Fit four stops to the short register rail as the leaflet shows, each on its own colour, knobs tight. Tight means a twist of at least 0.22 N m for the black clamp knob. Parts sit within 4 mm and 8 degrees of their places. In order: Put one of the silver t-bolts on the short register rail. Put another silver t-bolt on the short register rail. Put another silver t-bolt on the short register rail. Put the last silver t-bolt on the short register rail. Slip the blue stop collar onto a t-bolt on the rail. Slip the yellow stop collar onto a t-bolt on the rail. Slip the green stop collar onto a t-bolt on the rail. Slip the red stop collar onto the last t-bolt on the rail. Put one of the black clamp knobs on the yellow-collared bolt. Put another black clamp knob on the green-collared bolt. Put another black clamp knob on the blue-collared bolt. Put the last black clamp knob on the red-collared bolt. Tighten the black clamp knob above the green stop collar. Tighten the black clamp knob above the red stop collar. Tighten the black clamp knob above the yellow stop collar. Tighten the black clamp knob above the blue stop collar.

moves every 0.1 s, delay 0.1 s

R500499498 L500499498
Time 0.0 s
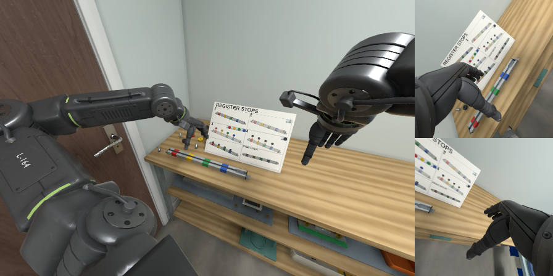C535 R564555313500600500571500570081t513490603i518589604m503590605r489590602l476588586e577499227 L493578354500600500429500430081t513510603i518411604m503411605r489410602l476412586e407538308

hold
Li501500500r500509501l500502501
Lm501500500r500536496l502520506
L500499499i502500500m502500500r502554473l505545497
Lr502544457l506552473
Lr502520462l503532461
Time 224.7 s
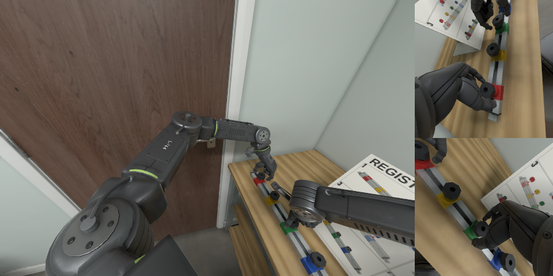C535 R573625305485598487578520560030t512510604i513568605m505537562r492534555l482533549e600541241 L563625354482598508410480539030t513490605i513432606m506464562r492467554l482466549e482557344

R499499499501424500500 L501499500499428499500r500500501
R499499500501424501500 L500499500499429499500r500500501l500501501e501475497
R498499499501425501500 L500499499500430499500e507487497
R499498499501427501500 L499498500500431499500
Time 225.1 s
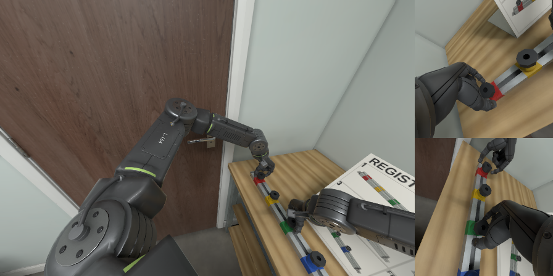C535 R573625304500598479503521598030t512510604i513568605m505537562r492534555l482533550e607543232 L563625354482598491410480461030t513490605i513432606m506464562r492467555l482467550e480548343

R499498500501428501500 L499498501501432499500
R499498500501429501500 L499498501501432499500
R498499499501427502500 L499499500501431500500
R498500497501425502500e494536515 L499499500500429501500e536500490
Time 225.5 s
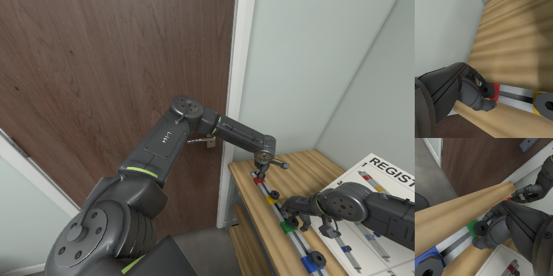C535 R573624305515598486429521568030t512510604i513568605m505537562r492534555l482533550e609553231 L563624354494598481465481408030t513490605i513432606m506464562r492467556l482468550e487547342

R498500496501423502500e485524525 L498499499500428501500e543494485
R498499497501432501500t500504500i500496500e482514527 L497499498500436501500t500496500i500504500e541490483
R498498498501455501500t500510500i500490500 L498499498501458501500t500490500i500510500
R499499499500479500500t500512500i500488500 Lt500488500i500512500
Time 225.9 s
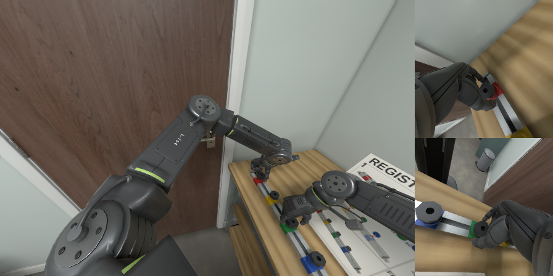C535 R573625304519598499402519504027t512512604i513566605m505537562r492534555l482533550e606560236 L563625354507598481530480407027t513488605i513434606m506464562r492467556l482468550e496545338

R499499499500495500500t500503500i500496500 L499498498500495501500t500494500i500504500
Rt501510498i502489498m500500499r500500499l500500499 L500499498500501500500t500490497i501511497m500500499r500499499l500499499
R500500499500502500500t502523493i503477492m500500497r500500498l501500498 L500499499t501478493i503523492m500500498r500500497l501500498
R500500500500510499500t504533487i505469486r500500497 L500499499500510500500t503469487i505533485m500500497
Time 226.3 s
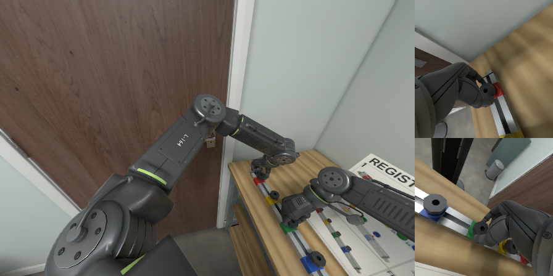C535 R573625304518598501402518494016t513519604i513559605m505537561r492534554l482533549e604560238 L563625354508598482538481410016t513481604i512441605m506464561r492466555l482467549e500544337

R500500501500529499500m500500497l501500498e507494490 L500499499500529500500i506531486l501500498e489496504
R500499503500548499500t504533487i506468486m500500497r500500498l501500498 L501499499500548500500t503468487i506533485m500500497r500500498l501500498
R500499504501561500500r500500498l500500498e511480483 L501499498500560500500r500500498e468503512
R501500504501565500500t503532487i505469486m500500497r500500498l500500498e507471486 L502499498500565500500m500500497r500500498l500500498
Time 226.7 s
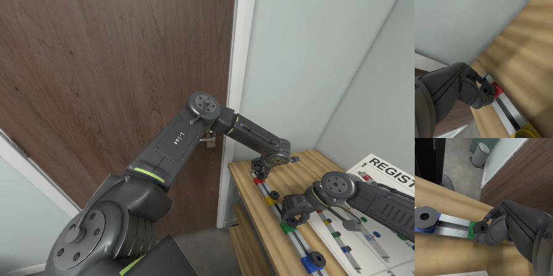C535 R573625305518598492409520537015t513519605i513558605m506537558r492534552l483533547e607557234 L563625354499598481496481402015t514480604i512441605m506464558r492467552l483467547e493543339

R501500503501566500500t503530488i505472488r500500498l500500498 L502499498500566499500t502470488i506531487r500500498l500500498e464515513
R501500502501566500500t502529490i504474490m500500498r500500498 L501499498500566499500t501471489i505530488m500500497r500500498
R501500501501566500500t502528490i504475491m500500498r500500498l500501498e487456506 L500499498500566499500t501473490i505529489r500500498l500500498
R501500501501566500500t501526491i504477492m500500498r500501498e488471508 L500499498500566499500i505528489
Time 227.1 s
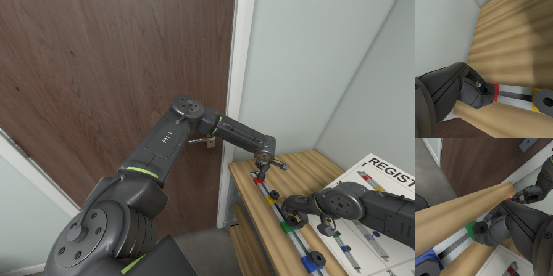C535 R573625306508598482461520590016t514519605i512557605m506537555r492533549l482533545e606543233 L563625354486598487429480433015t513480604i514441605m506464554r492467550l483467545e483547343

R502500500501566500500t501525492i504478493 L500499498500566499500t501474491m500499499r499499498l500499499
R502500500501566500500t502524492i502479492m500501498l500501499 L500499498500566499500l500499499
R502500500501567499500t503523493i503479493m500501499r500501499e494511513 L499499498499566499500t501475491i505527490m500499499
R501500499501567499500i503480493e496524515 L499499498499566499500r500499499l500499499
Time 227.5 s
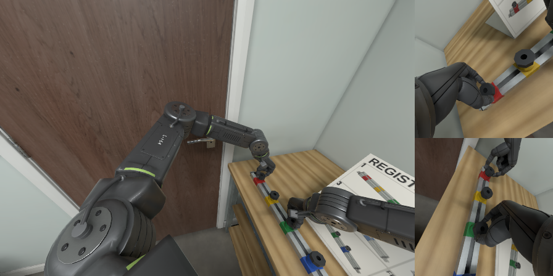C535 R573625306494598481525520595016t512519604i512558605m506538553r492534548l482534543e603539235 L563625353480598499402480492016t514480604i512441605m506463553r491466548l482466544e479552344

R501500499501567499500e491520519 L499499498499566499500
R501500498500567499500r499501499e482508525 L498500497499567499500r500499499
R500500498500566499500t504525492i503479493e471494531 L498500497499567499500i505528489r500499500l500499500
R499499498500558499500t503515497i501487497r500501500e468485529 L498499497499559499500t500484496i503517495
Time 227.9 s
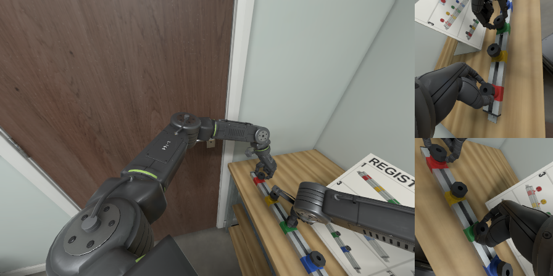C535 R573625306482598492589520541016t510519604i514558605m506538553r491536547l482535543e598543243 L563625353487598513431481570016t513480604i512441605m506463553r492465547l482465543e486561343

R499499498500539499500t502502500i500497500r501500500 L499499498500540500500t500497500i500503500r500501500l500501500e529504492
R499499499499521499500t502499500i499500500 L500499498500520500500t500501500i499499500r500501500l500501500
Rt502498500i500501500r500499500 Lt500501500i499498500
Rt501498500i500501500 Lt500501500i500498500
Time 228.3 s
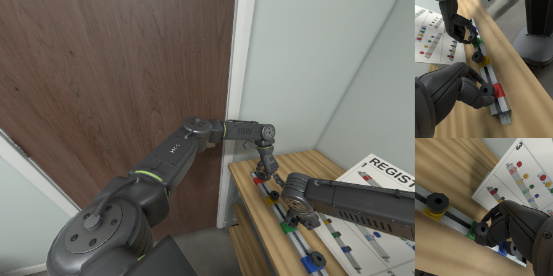C535 R573625306481598499598519508020t510517604i513560606m506538553r492535547l482535543e592540248 L563625353493598516459482589019t514482604i512439605m506463553r492466547l481466543e492562341

R499500498t501497500i500501500 Lt500502500i500498500
Rt501493500i500507500m500499503r500500501l500500501 Lt499508500i500493500m500501503r500500502l501500501
Rt502493500i500510499m500500505r500499505l500499503 Li501493500m500500505r500499504l501501502
Rt502496500i500508500m500500505l501498504 Lt499505500i501496500m500500505r500501504l501501505
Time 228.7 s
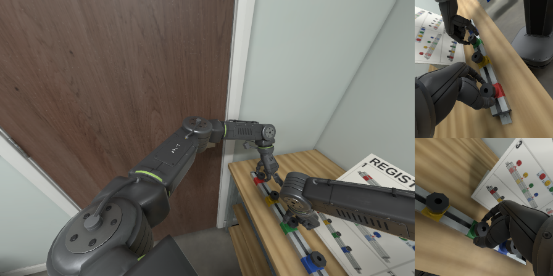C535 R573625306481598498598519507028t511511604i513566606m506537555r492534549l482534544e592540248 L563625353493598516459482589028t513488605i512433605m506463556r492466549l482466544e492562341

Ri500502500m500500505l500499504 Lm499500505r500500502
R500499498500492500500m500499504 L499499499500492500500m499500504r500500502
R501499497500472500500m500499504r500500502l500500503e509494489 L500499499500472500500m500500504r500500502l500500502e486494504
R500499496500451500500l500500501e520500480 L500499500500452500500m500500502
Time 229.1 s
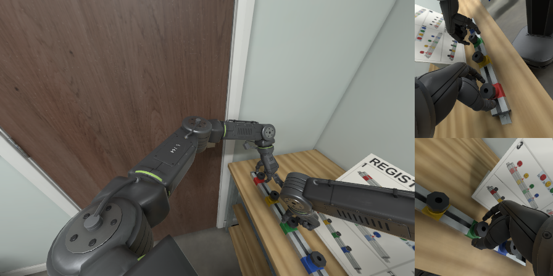C535 R573625305481598496597519517030t513510604i513569606m506537561r492534553l482533548e593539247 L563625353491598516450482585030t513490605i513432605m505463561r492466552l482467548e491562342

R499500497500439501500l500500501e532513470 L500499500500439500500r500500502
R499500498500434501500t500501500r500500502l500500501 L500499500500435500500l500500501
R500500499501433501500 L501499500500433500500r500500502
R499499499501433500500 L501498500499433499500e489469499
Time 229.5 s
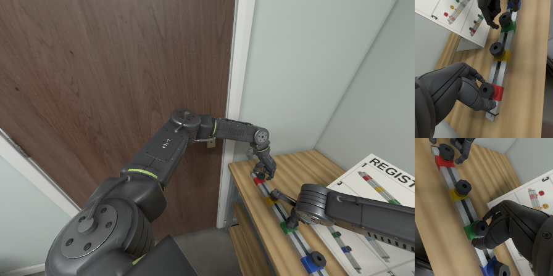C535 R573625305488598484560520578030t513510604i513569606m506536562r492534555l482533550e603542238 L563625354481598506407480530030t513490605i513432605m505463562r492466554l482467550e481555344

R498499499501433500500 L500498500499433499500e497473498
R498499499501433500500 L499498499499433499500e501484498
R499499499501433501500 L500498500500433499500
R499499500501433501500 L500499501501432499500
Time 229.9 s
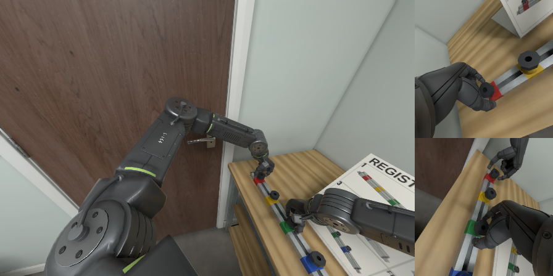C535 R573625305503598480487520597030t513511604i513569606m506536562r492534555l482533550e607544232 L563625353482598490413480456030t513490605i513432605m505463562r492466555l482467550e481548343

R499499499501433501500 L500498502501432499500
R499499499501433501500 L499499501501432500500
R498499497500432501500 L499499500500432500500e532500492
R498499497500432502500 L498499499500432501500e537499489
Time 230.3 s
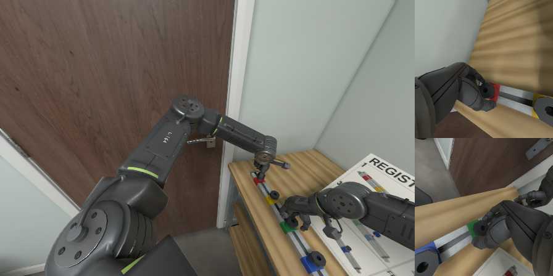C535 R573625305515598486429520568030t513511604i513569606m506536562r492534555l482533550e609552231 L563625354493598482461480410030t513490605i513432605m505463562r492466555l482467550e485546342

R498499497500432501500e485520524 L497499499500432501500e541494485
R498499498501441501500t500504500i500496500 L497499498500441501500t500495500i500504500e538495485
R499499498501461501500t500510500i500490500 L498499498501462501500t500490500i500510500
R499499499t500512500i500488500 L499499498t500488500i500512500
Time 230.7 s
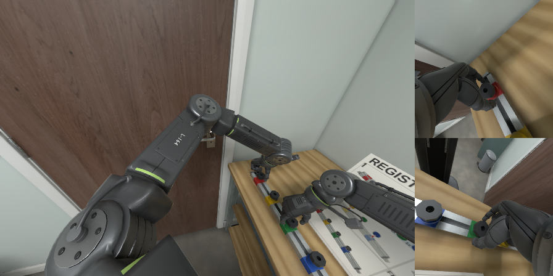C535 R573625305519598501402519498024t513514605i513565606m506536562r492534555l482533550e605561238 L563625354508598482535480408024t513486605i513436606m505463562r492466555l482467550e498544337

R499499499500496500500t500502500i500497500 Lt500498500i500503500
Rt501512497i501487497m500500499r500500499l501500499 L500499498500500500500t501488497i502513497m500500499r500500499l500500499
R500500499500502499500t502525492i503476491m500500497r500500497l501500498 L500499499500502500500t502476492i504525491m500500497r500500497l500500498
R500500499500510499500t503533487i504469486 L500499499500510500500t503468487i505532486l501500498
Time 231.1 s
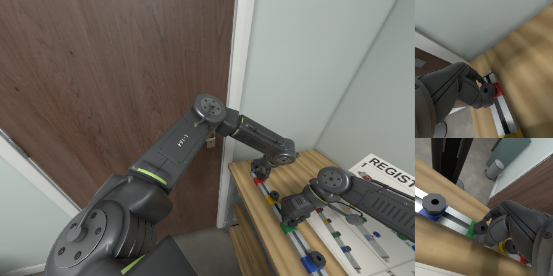C535 R573625305519598501402519495017t513519604i513560605m506536561r492534554l482533549e604561238 L563625354508598482539481410017t513481604i513440605m505463561r492466554l482467549e499544337

R500500501500529500500i505470487m500500497l500500498e507493490 L500499499500529500500m500500497l501500498e489496504
R500499502500549500500t504533487i505468486m500500497r500500498l500500498 L501499499500548500500t503468487i504533485m500500497r500500498l501500498
R500499504500561500500i503468486r500500498 L501499499500561500500r500500498e468506513
R500500504501565500500m500500497r500500498l500500498 L501499498500565500500m500500497r500500498l500500498
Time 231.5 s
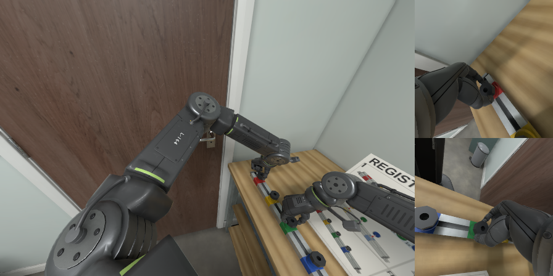C535 R573625305518598494406519529016t512520604i512559605m506537558r492534552l482533547e606559236 L563625354501598481505481402015t513480604i513441605m505463557r492466552l483467547e496543338

R501500503501566500500t504531488i505471488r499500498e502464491 L501499498500566499500t503469488i504532486r500500498l500500498
R501499502501566500500t503530489i504472489m500500497r499500498l500501498 L501499498500566499500
R501499501501566500500t502529489i503474490r500500498 L501499498500566499500t504471488i504531487m500500498r500500498l500499498
R501500500501566500500t501528490i504475491r500501498l500501498e487469509 L500500498500566499500t504471489i504530488
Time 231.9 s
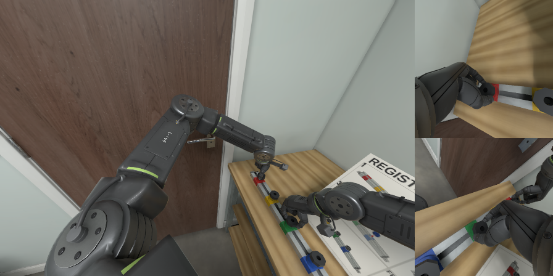C535 R573625306508598482462520590016t515519605i512558605m506537554r492533549l482534544e607544233 L563625354486598487428480433016t513480604i513441605m505463555r492466549l482467544e483547343

R501500500501566500500t500527490i504476491m500501499 L500500498500566499500t504472489i505529488m500499498r499499498
R501500499501566500500t501527491l500501499 L500499498500566499500t502473490i505528489l500499499
R502500499501567500500i503476491m500501499r500501499e493509514 L500499498500566499500
R502500499501567500500t503526491i504477492e494519516 L499499498499566499500i505528490r500499499
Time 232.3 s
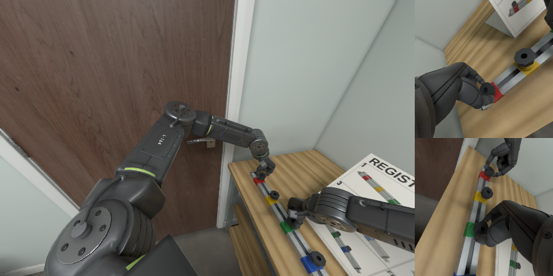C535 R573625306493598482535520592017t512519604i512558605m506538553r492535548l482535543e603540236 L563625354480598501402480502016t515480604i513440605m505462553r491466547l482465543e479554344

R502499499501567500500 L499500497499566499500
R501500498500567499500e484511524 L498500496499566500500e528520496
R500500497500567499500e471495531 L498500496499566500500e536514490
R499499497500559499500t502516496i503486496r500501500e469486529 L499499497499559499500t500483496i503518495r500499500e537509491
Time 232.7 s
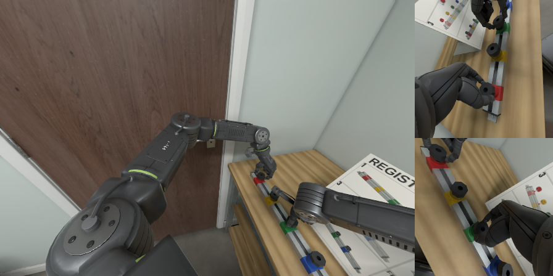C535 R573625306482598492589519541017t512519604i512558605m506538553r492535547l482535543e598543243 L563625354486598514431481570016t514480604i512440605m505462553r492465547l482465543e486561343

R499499498500540499500t500503500i500497500r500501500 L499499498499540499500t500497500i500503500r499500500
Rt500499500i500501500r500499500 Lt500501500i500499500r500501500
Rt501498500r500499500 L500500498500507500500t500501500i500498500r500501500
R499500498499502501500t501498500i500501500 L500500498t500501500i500498500
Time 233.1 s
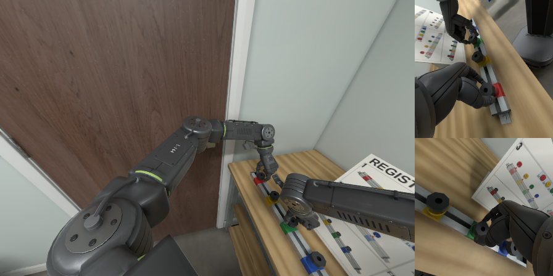C535 R573625306482598499598518509020t511517605i512561605m506538553r492535547l482535543e593541248 L563625353493598516459482589020t515482605i512438605m505462553r492465547l482465543e492562341

Rt501498500i500501500 Lt500502500i500498500
Rt500493500i500507500m500499503r500500502l500499502 Lt499508500i500494500m500501503r500500502l500501501
Ri500510500m500500505r500499503l501498503 Li501494500m500500505r500501505l500501502
Rt501496500i501507500m500500505r500499506l501498503 Lt499505500i501496500m500500505r500501504l500501505
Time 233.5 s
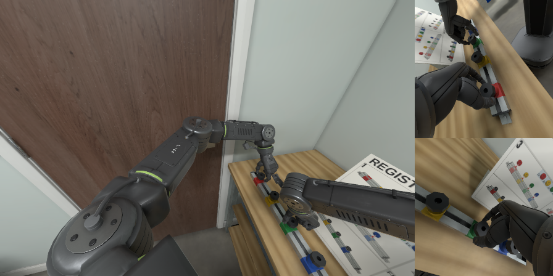C535 R573625306481598498598519508026t512513605i512565605m506537554r492535548l482534544e593541248 L563626353493598516459482590026t514487605i512434605m505463554r492466548l482466543e492562341

Ri501501500m500500505l500499504 Lt499501500m500500505l500501505
R500499498500492500500m500500504 L500499498501492500500m500500504r500499503l500501503
R501499497500472500500m500499504r500500502l500500503e508494490 L500499499501472501500m500501504r500499503
R500499497500452500500r500500502e519498480 L500499500500452501500l501500501
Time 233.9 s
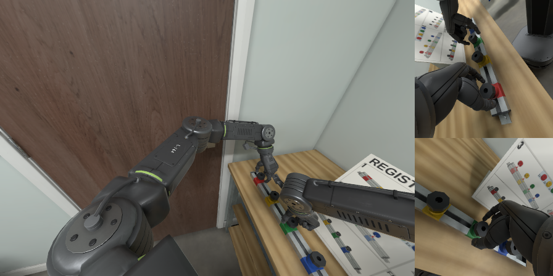C535 R573625305481598496597519518030t513510605i513568605m506537561r492534554l482533549e594540247 L563626353491598516450481585030t513490605i513432606m505463561r492466553l482467548e491562342

R499499497500439500500e530511471 L500498501500439500500r500500502
R499499498501435500500 L501498500500435499500l501500501
R500499499501433500500 L501498500500433499500l500500501e481474503
R499500499501433501500 L501499500499433499500l500500501
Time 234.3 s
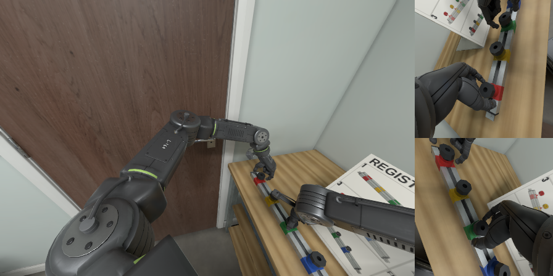C535 R573625305489598484560519578030t513510605i513568605m506536562r492534555l482533550e603543238 L563626354481598506407480530029t513490605i513432606m505464562r492466555l482467549e481556344

R499499499500433501500 L499498500499433499500e496472498
R498499499500433501500 L499498499499433499500e501484498
R499499499501433501500 L500498499500433499500
R499499500501433501500 L500499500500432499500
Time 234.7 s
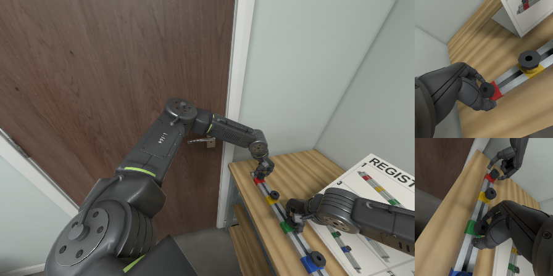C535 R573625305503598480487521597030t513510605i513568605m506536562r492534555l482533550e607544232 L563625353482598490413480456029t513490605i513432606m505464562r492466555l482467550e480548344

R499499500501433501500 L500498501501432499500
R499499499501433501500 L499499501501432500500
R498499497501432501500 L498499501501432500500
R498499497501432501500e491529517 L498499500500432501500e537498489
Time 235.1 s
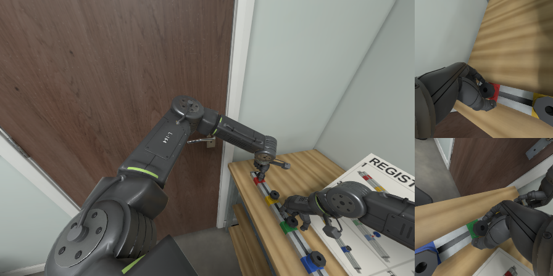C535 R573625305516598488423520560030t513510605i513568605m506536562r492534555l482533550e609556231 L563625354495598481469480407029t513490605i513432606m505464562r492466555l482467550e487547342

R498499497500432501500e485518525 L498499499500432501500e540496486
R498499498500441501500t500504500i500496500 L498499498500441501500t500496500i500504500e540490483
R498499498500462501500t500510500i500490500 L498499498501461501500t500490500i500510500
Rt500512500i500488500 L499498498t500488500i500512500
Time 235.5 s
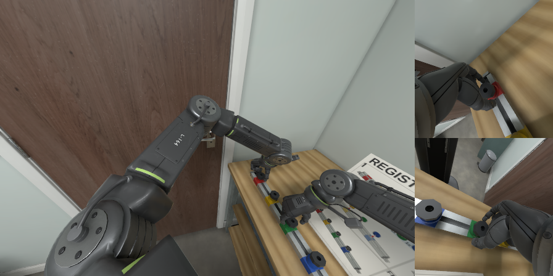C535 R573625305519598500402519498024t513514605i513564605m506536562r492534555l482533550e604561238 L563625354508598482535480408024t513486605i513436606m505464562r492466555l482467550e499544337

Rt500506500i500494500 L499498499500495501500t499498499i500503499
R500500499500501500500t500511497i501489497m500500499r500500499l500500499 L500498499500501500500t501488497i502513497m500500499r500500499l500500499
Rt502524493i503477492m500500497r500500498l500500498 L500499499t502476492i504525491m500500497r500500497l500500498
R500500500500511500500t503532487i505469486r500500497l501500498 L500499499500510500500t503468488i504531487l501500498
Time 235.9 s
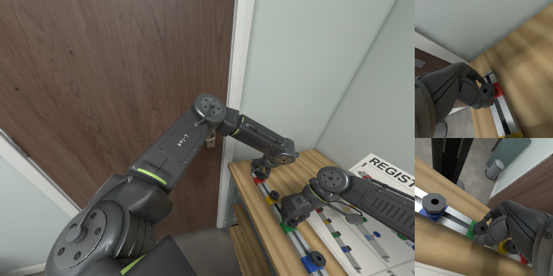C535 R573625305518598501402518495017t513518604i513559605m506536561r492534554l482533549e604561239 L563625354508598482539481410017t513482604i514441605m505464561r492466554l482467549e500544337

R500500501500533499500m500500497l501501498e508492488 L500499499500530500500t502474492i503525491m500500497l501500498e488495504
R500499502500555499500t502527491i504473490m500500497r500500498l501501498 L501499499500549500500t501477493i501522493m500500497r500500498l501499498
R500499503501569499500t502526491i504474490r500500498l500500498e512475480 L501499498500561500500t501484496i499515496r500500498e467508514
R501499504501574500500t503529489i504471488m500500497r500500498l500500498 L501500498500565500500t502480494i501518494m500500497r500500498l500500498e460517516
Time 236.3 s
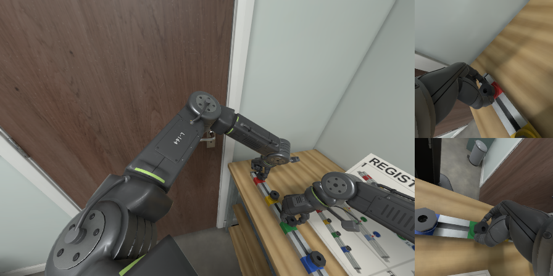C535 R573625305518598493408520533015t512520604i515559605m506536558r492534552l483534547e606559236 L563625354501598481504481402016t513481604i514441605m505464558r492466552l483467547e496543338

R501500503501573500500t506532487i499468485r500500498l500500498 L500500498500565499500t502477493i503522493r500500498l500500498
R501499501501570500500t510532487m500500497r500500498 L500499498500563499500t502474491i504526491m500500497r500500498
R503499501501569500500i501469486r500500498l500501498e489465506 L500500499500562499500t501472489i503529488r500500498l500500498
R503499500501569500500t507532487i502471487m500501498r499501498 L501500498500562499500t501469488i501532486m500499498r500499498l500499498
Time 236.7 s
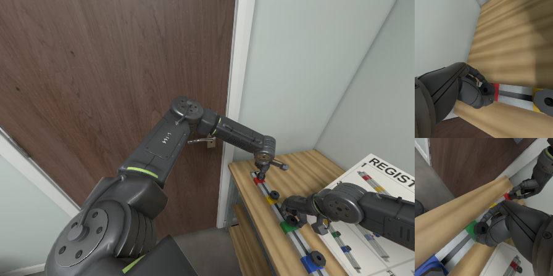C535 R573625306507598481464520591015t512520604i516557605m506536555r492534549l482534544e608546232 L563625354487598485437480425015t514480604i520441606m505464555r492466549l482466545e485548343

R503499499501571500500t505531488i503472488 L500500498500563499500t504470487i497531485
R502500499502573499500t503529489i504474490l500501499e491506516 L500500498500565499500t506469488m500499499
R502499499502575499500t501527490i505475491m500501499r500501499 L499500499500566499500t505469487i502531486r499499499
R501499499501576499500t499526490i504476491e484511525 L499500499500567499500t502470488i505530488l500499500
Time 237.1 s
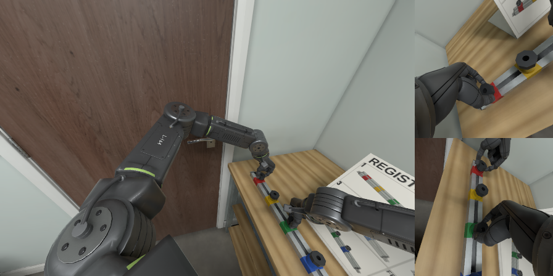C535 R573625306492598482542520589015t517520604i512557605m506537553r491534548l482535543e604541236 L563625353481598498403481487015t517480604i513442605m505463553r492465548l482465543e479552344

R501499498501576499500t499525491r500501499e475503531 L498500498499567499500t499471489i505528489
R500499497500573499500t499520494i503481494e467491533 L498500498499565499500t498477492i504523492
R499499498500554499500t501508498i501492498e471489526 L498500498499549499500t498491498i502509498
R499499498500531500500t502499500i500500499 L499499497499528500500t500501500i501500500l500501500
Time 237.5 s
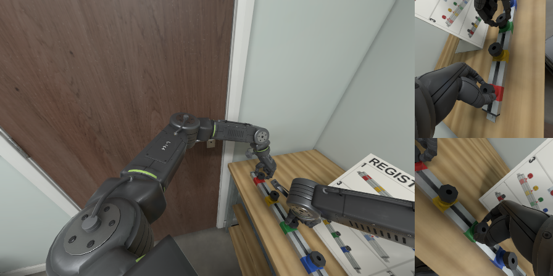C535 R573625306482598495595519526016t514520604i512558605m506538552r492535547l482535543e597542244 L563625354485598511421481558015t519479604i512441605m505462553r491464547l482465543e482560344

R499499498500513500500t503499500i500501500r500499500 L499499497500512500500t499502500i500499500
Rt502498500i500501500 Lt499502500i500499500
Rt501498500i500501500 Lt499502500i500498500
Rt500494500i500504500m500499501r500500501l500500501 L500499499t499506500i500495500m500500501r500501501l501500501
